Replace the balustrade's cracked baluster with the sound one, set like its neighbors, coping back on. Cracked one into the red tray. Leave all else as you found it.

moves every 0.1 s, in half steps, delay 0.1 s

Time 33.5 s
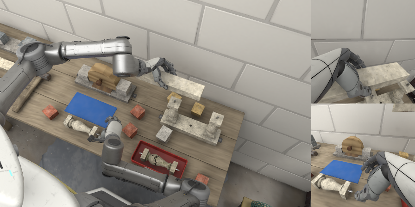C561 R442772370449583524540499591065t512511634i525591635m506592635r489592631e536737288 L518723405560576475460500408052t512488634i525419635m507419636r488419631e390690403

R397496546e411520572 Lt500466493
R398496544501500502500e411514568 Lt500466493
R403508541e412512556 Lt499466493
R411524538501502502500e416510541 Lt499466493
R436544525e436512521 Lt499466493
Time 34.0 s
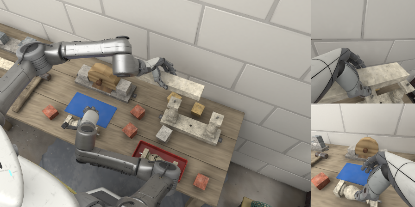C561 R416773382448582523541500591065t512511634i525591635m506592635r489592631e512742306 L518723405560576475460500408052t512488634i525419635m507419636r488419631e390690403

R467558513e463514501 Lt499466493
R488546501 Lt499466493
Lt499466493
Lt499466493
Lt499466493
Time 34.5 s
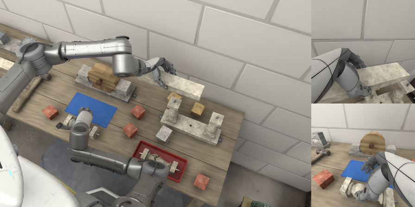C561 R409782385448582524542500591065t512511634i525591635m506592635r489592631e502745308 L518723405560576475460500408052t512488634i525419635m507419636r488419631e390690403

Lt499466493
Lt499466493
R500502497 Lt499466493
R502502496 Lt499466493
Lt499466493
R500500497 Lt499466493
Lt499466493
Lt499466493
R498508497 Lt499466493
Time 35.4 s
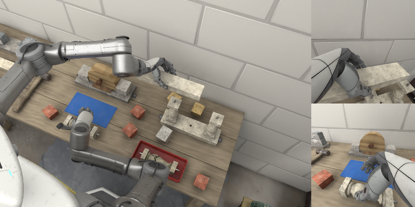C561 R410782385448582524542500591065t512511634i525591635m506592635r489592631e502745307 L518723405560576475460500408052t512488634i525419635m507419636r488419631e390690403

R495528496500498500500 Lt499466493
R493548498500496500500 Lt499466493
R493554498e491506492 Lt499466493
R495552496502498499500t500502500i500497500m500497500r500497500e492506493 Lt499466493
R498548497t501504500i500495500m500495500r500495500e491508492 Lt499466493
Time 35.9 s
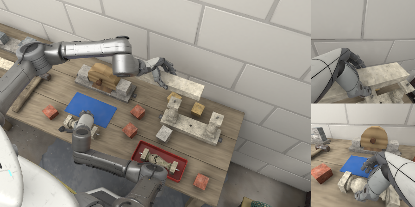C561 R408792385447582523540500592065t512511634i525591635m506592635r489592631e500747305 L518723405560576475460500408052t512488634i525419635m507419636r488419631e390690403

R500538497 Lt499466493
R500520497t501504500i500495500m500495500r500495500 Lt499466493
Rt501504500i500495500m500495500r500495500 Lt499466493
Ri500495500m500495500r500495500 Lt499466493
R500500497500500500500t500499500i500495500m500495500r500495500 Lt499466493
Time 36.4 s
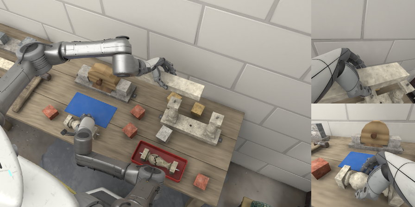C561 R408798385448582523539500592052t513515634i525583636m506584635r489584631e498749303 L518723405560576475460500408052t512488634i525419635m507419636r488419631e390690403

Ri500495500m500495500r500495500 Lt499466493
Ri500495500m500495500r500495500 Lt499466493
Ri500495500m500495500r500495500 Lt499466493
Ri500494500m500495500r500495500 Lt499466493
Ri499500500m500495500r500495500 Lt499466493
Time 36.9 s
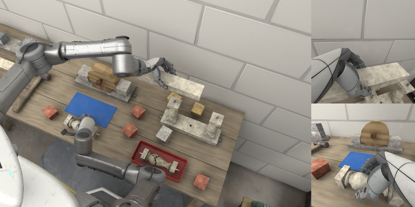C561 R408798385447582523539500592047t513514634i525577636m506576635r489577631e499749303 L518723405560576475460500408052t512488634i525419635m507419636r488419631e390690403

Rm500495500r500495500 Lt499466493
Rt501512499i499493498m500498499r500495500 Lt499466493
Rt502524496i499486497m500495498 Lt499466493
Rt503534492i499480495m500491496 Lt499466493
Rt503532492 Lt499466493
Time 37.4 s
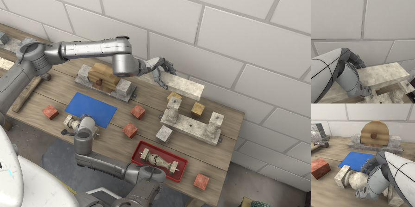C561 R408799385448582523539500592042t513517634i525576636m506575635r489570632e499749303 L518723405560576475460500408052t512488634i525419635m507419636r488419631e390690403

Rt503531493i498479495m500489497r500498500 Lt499466493
Rt501523495i498484496m500491497r500497500 Lt499466493
R499488498t501523496r500496499 Lt499466493
R498462497t502524495m500492497r500495498 Lt499466493
R499432498t502528494i498483495m500491497e518478524 Lt499466493
R500410497t503531493i497481495m500490497e524470535 L496492495t499466493
R509396496502496496500t503534491i497480494e528466537 Lt499466492
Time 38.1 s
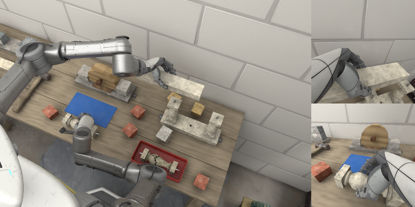C561 R408791385447582523540500592042t513516634i526575636m506574635r489569631e500747305 L518723405560576475460500408052t512488634i525419635m507419636r488419631e390690403

R521394492503492490500t503534491e538460537 Lt499466492
R537406489506488485500t503534491e552450536 Lt499466493
R558426487509484478500t503534491m500490496e567444529 Lt499466493
R572448483509480473500t503534491e579442518 Lt499466493
R578470481511478472500t503534491e582442508 Lt499466493
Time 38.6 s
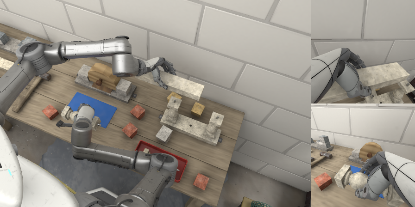C561 R417768383454586522532492595042t513517634i525575636m506574636r489568631e512737313 L518723405560576475460500408052t512488634i525419635m507419636r488419631e390690403

R577484482513478470500t503534491e581442501 Lt499466493
R577490482511478469500t503534491e576442495 Lt499466493
R578490481510478470500t503534491e574440489 Lt499466493
R577492479510478470500t503534491e574440485 Lt499466492
R578492481511478469500t503534491e571438481 Lt499466492
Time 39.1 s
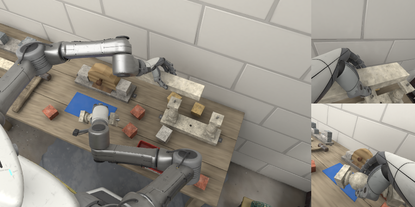C561 R438764379474593525508477597042t513517634i525575636m506574635r489568631e532723311 L518723405560576475460500408052t512488634i525419635m507419636r488419631e390690403

R576492481511478472500t503534491e566438478 Lt499466493
R576492481511478472500t502534491e564436475 Lt499466493
R577494479510478470500t502534491e560438470 Lt499466493
R577492479510478470500t502534491e557436467 Lt499466493
R577494479510478470500t502534491e552438463 Lt499466493
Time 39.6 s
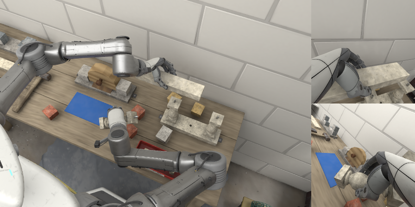C561 R460762375494595532481468593042t513516634i525575636m507573635r489568631e549708304 L518723405560576475460500408052t512488634i525419635m507419636r488419631e390690403

R576494481511478469500t502534491e548440461 Lt499466493
R576494481513478470500t502534491e545442456 Lt499466493
R577492479511478472500t502534492e539442453 Lt499466493
R576494478510478470500t502534492e537444449 Lt499466492
R577494479510478470500t502534492e531448449 Lt499466492
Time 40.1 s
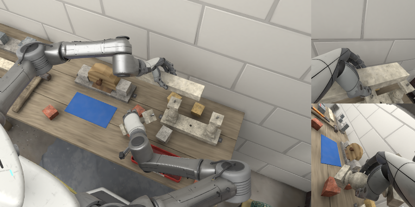C561 R482761371512590542454467582042t513516634i525575636m507573635r489568631e562694292 L518723405560576475460500408052t512488634i525419635m507419636r488419631e390690403

R576496481510478470500t502534491r500497499e527452449 Lt499466493
R577494479510478470500t502534491e523456445 Lt499466493
R577494479511478472500t502534491e521460442 Lt499466493
R577496479511480472500t502534491e518464441 Lt499466492
R576494481513480470500t502534492e514470442 Lt499466492
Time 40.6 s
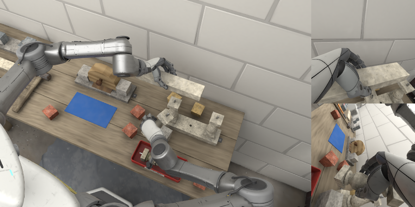C561 R504759366525580555430476567042t513516634i525575636m507573635r489568631e570683276 L518723405560576475460500408052t512488634i525419635m507419636r488419631e390690403

R576494481513478470500t502534492e510478440 Lt499466493
R577496479511478472500t502534492 Lt499466493
R576498485511478472500t502534491 Lt499466493
R574504495509482473500t502534491e501496464 Lt499466492
R572512506508484474500t502534491e502464513 Lt499466492
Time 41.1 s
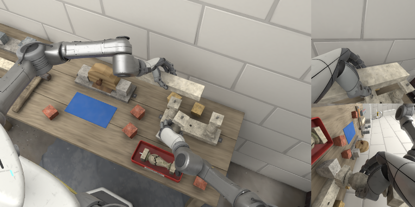C561 R525758363531565569413490549042t513517634i525575636m507573635r489568631e572679258 L518723405560576475460500408052t512488634i525419635m507419636r488419631e390690403

R564522532506488481500t502534492e502458556 Lt499466493
R555534553503492488500t502534492 Lt499466493
R539540565t502534492 Lt499466493
R530538570t502534491 Lt499466492
R521536562t502534491 Lt499466492
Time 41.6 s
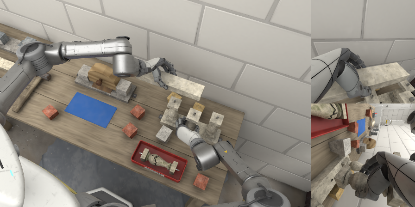C561 R543766373533556576408500540042t513517634i525575636m507573635r489568631e572674270 L518723405560576475460500408052t512488634i525419635m507419636r488419631e390690403

R515530554t502534491 Lt499466492
R506516531t502534492m499491497 Lt499466493
R497502510t502534492 Lt499466493
Rt502534492 Lt498466493
Rt501534491i498479494 Lt498466493
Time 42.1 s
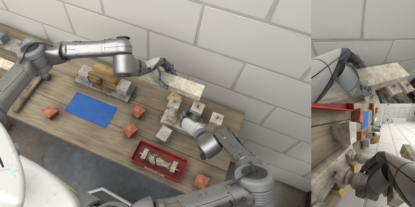C561 R548773384533557575408501540042t513517634i525575636m506573635r489568631e568676284 L518723405560576475460500408052t512488634i525419635m507419636r488419631e390690403

Rt501534491 Lt498466492
Rt501534492 Lt498466492
R493498498t501534492 Lt498466492
R492496499t501534492 Lt498466493
Rt501534492 Lt498466493
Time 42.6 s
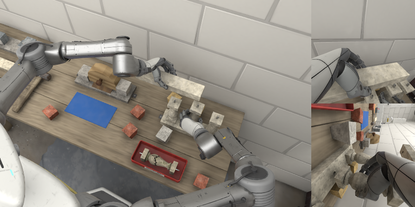C561 R547773384533557575408501540041t513517634i525575636m506573635r489568631e568676284 L518723405560576475460500408052t512488634i525419635m507419636r488419631e390690403

R493496498t501534492 Lt498466493
Rt501534491 Lt498466492
Rt501534491 Lt498466492
R495498496502498499500t501534491 Lt498466493
R495504494502498496500t501534491 Lt498466493
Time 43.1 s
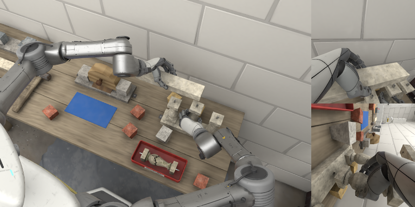C561 R547773385533557575408501540041t513517634i525575636m506573635r489568631e568677284 L518723405560576475460500408052t512488634i525419635m507419636r488419631e390690403

R494510492502498496500t501534491 Lt498466493
R495514494503498498500t501534491 Lt498466492
R496516495t501534491 Lt498466492
R495514496t501534491 Lt498466493
R495514496t501534491 Lt498466493
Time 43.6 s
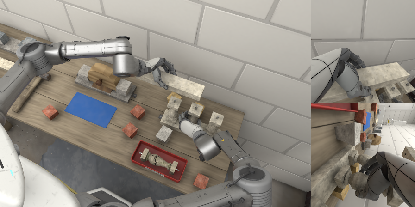C561 R547777384533555577408501538041t513517634i525575636m506573635r489568631e568680284 L518723405560576475460500408052t512488634i525419635m507419636r488419631e390690403

R495514496t501534491 Lt498466493
R495512496t501534491 Lt498466492
Rt501534491 Lt498466492
Rt500534491 Lt498466493
Rt500534491 Lt498466493
Rt500534491m501491497 Lt498466493
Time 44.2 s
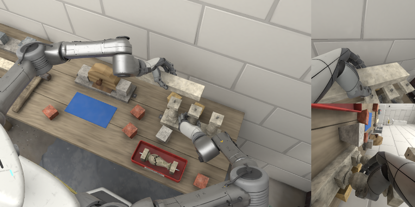C561 R547780384533555577408501538041t513517634i525575636m506573635r489568631e567683285 L518723405560576475460500408052t512488634i525419635m507419636r488419631e390690403

R498500497t500523496i498486496m500494498r500498500 L501494494t498466493
Rt500505500i500497500m500499500r500499500 L516498485t498466493m500512496
Rt500499500i500501500m499500500r500501500 L534502475t498466493
Rm500501500 L543506467500500503500t498466492
Ri500501500m500501500r500502500 L547508467t498466493
R496500498t500500499i500501500m500501500 L546506468t498465493
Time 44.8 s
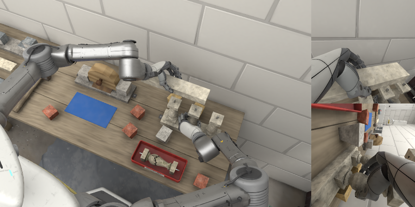C561 R547780384533555577408501538045t513514634i526577636m506575636r489569631e567683285 L525725400559577474460500408052t512488634i525420635m507419635r488419631e398691401

Rt500497500i500504500m500504500r500504500 L543506467t498465493i499517496
Rt499496499i500509499m500511499r500510500 L541504469t498465493
R494496492t499495500i499511499m500512499r500515500 L543506467t498465492
R486482475t499494500i499511500m501513500r500513500 L544508469t498465492
R478468454t499496500i499508500r500513500 L540512470t498465492
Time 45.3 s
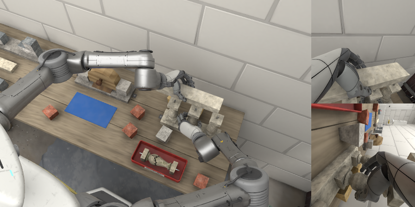C561 R546780383533555577408502538058t512511633i525585635m506584635r489579631e567683285 L539729392558577474460500408052t512488634i525420635m507419635r488419631e412692395

R469454433t500499500i500504500r500509500 L532520473500498500500t498465493
R464448422t500502500i500501500 L523530478t498465493
R463444421t500498500i500503500m500504500r500505500 L512538486t498465493
R462446426t499495500i500507500m500507500r500507500 L504536495t498465492
R467454437t499491500i500510500m500510500r500510500 L497520500500500500500t498465492
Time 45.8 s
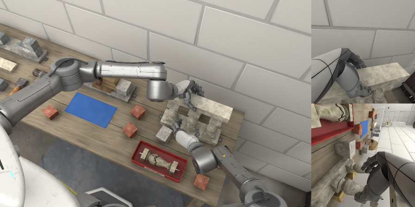C561 R540768367533555577408502539069t512508634i525593636m507593636r489593631e572677265 L548738386558577475461500408052t512488634i525420635m507419635r488419631e422695389

R475468454i500508500m500508500r500509500 Lt498465492
R484484475t499495500 Lt498465493
Lt498465493
Rm500501500 Lt498465493
Lt498465492
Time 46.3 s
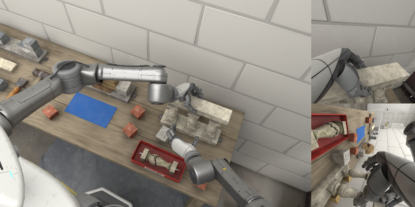C561 R535761357533555577408502538088t510498634i525603636m507603636r488604632e573674254 L549741386558577475461500408052t512488634i525420635m507419635r488419631e422697388

Lt498465492
Lt498465493
R495498496 L492490496t498465493
Lt498465493m499511497
L493490498t498465492
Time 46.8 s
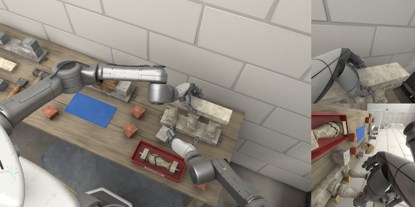C561 R535761357533555577408502538089t510498634i525603636m507603636r488604632e573674254 L549741386558577475461500408052t512488634i525420635m507419635r488419631e422697388

Lt498465492
Lt498465492
L494492499t498465492
L496498501t498465492
L494506502t498465492
L494512502t498465492
L494510499t498465492
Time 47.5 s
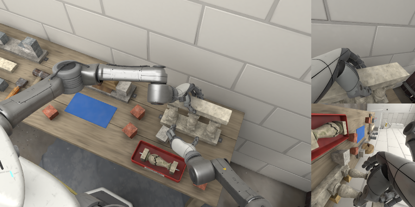C561 R535761357533555577408502538089t510498634i525603636m507603636r488604632e573674254 L549742386558577475461500408052t512488634i525420635m507419635r488419631e422697388

L496508498t498466492
L493508498t498466492
L492510499t498465492
L493510500t498466493
L494504499t498466493
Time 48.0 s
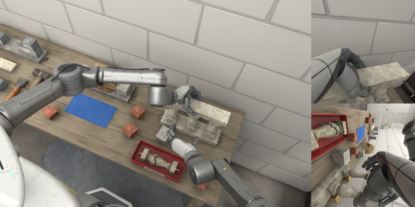C561 R535761357533555577408502538089t510498634i525603636m507603636r488604632e573674254 L549747386558577475461500408052t512488634i525420635m507419635r488419631e422700387

Lt498465493e504508495
Re500502503 Lt498465493
Lt498465492
Lt498465492
L496502498500500500500t498469494i499516497m500510497r500504500
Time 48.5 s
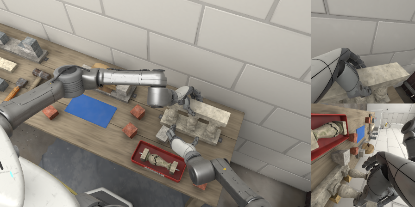C561 R535761357533555577408501538089t510498634i525603636m507603636r488604632e572674254 L549748386558577475461500408052t512488634i525420635m507419635r488419631e422702386

R492496493 Lt499486499i500507499m500505499r500502500
R489492486 Lt500500501i500499500m500499500r500499500
R488488481 Lt500501500
R488488481 Li500499500m500499500r500499500
R488488481 Lt500500499i500499500m500499500r500499500
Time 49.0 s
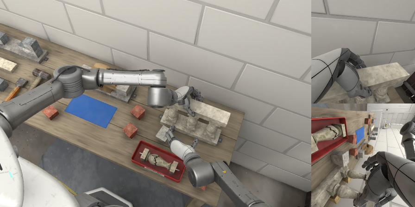C561 R534759354533555577408502538089t510498634i525603636m507603636r488604632e572673251 L549748386558577475461500408056t512490634i525418636m507418636r488418631e422702386

R488488481 Lt500501500i500498500m500498500r500498500
R488486481 Lt499504500i500494500m500493500r500493500
R490488483 Lt499505500i500490500m500491500r500491500
R490492487 L488482504t499505500i500489500m500489500r500489500
L473458511t499506500i500489500m500489500r500489500
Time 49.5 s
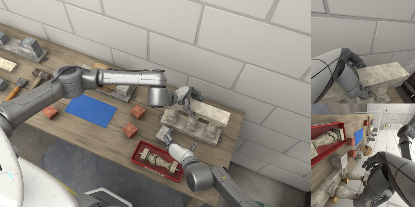C561 R532756349533555577408502538089t510498634i525603636m507603636r488604632e572671246 L548748386558577475460500408068t511494634i525410636m507410636r488410631e422702386

L458436514t499508500i500490500m500489500r500489500
L450424510t499509500i500489500m500489500r500489500
L444416505t499506500
R496500498 L439414496t500502500
L442422489
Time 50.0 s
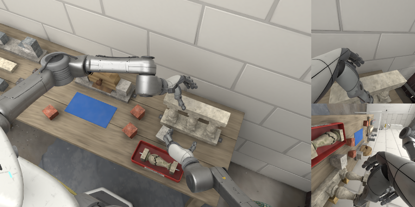C561 R532755349533555577408501538089t510498634i525603636m507603636r488604632e572671246 L537729389559577475461500408094t510505634i525394636m507394636r488394632e412694394

L448434487
L464460489
L484484495
hold
hold
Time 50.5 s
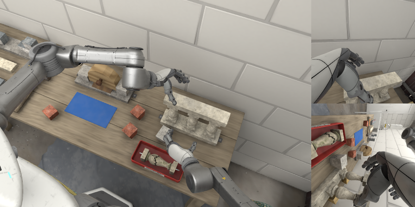C561 R532755349533555577408502538089t510498634i525603636m507603636r488604632e572671245 L528717387558577475461500408094t510504634i525394636m507394636r488394632e404687400

hold
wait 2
L498502501
R497502500
hold
R497500500
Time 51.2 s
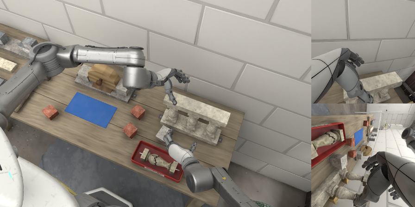C561 R532756349533555577408502538089t510498634i525603636m507603636r488604632e572671246 L528718387558577475461500408094t510504634i525394636m507394636r488394632e404687400

hold
hold
hold
hold
hold
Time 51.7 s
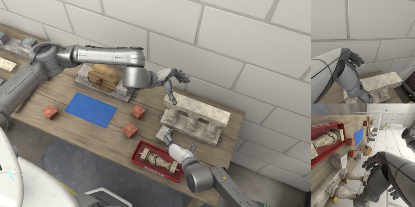C561 R532755349533555577408502538089t510498634i525603636m507603636r488604632e572671246 L528718387558577475461500408094t510504634i525394636m507394636r488394632e404687400

hold
hold
hold
hold
hold
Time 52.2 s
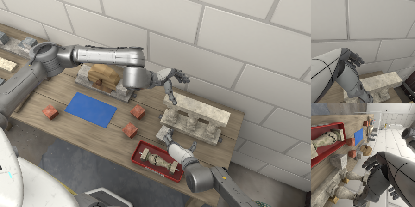C561 R532755349533555577408502538089t510498634i525603636m507603636r488604632e572671246 L528718387558577475461500408094t510504634i525394636m507394636r488394632e404687400

done
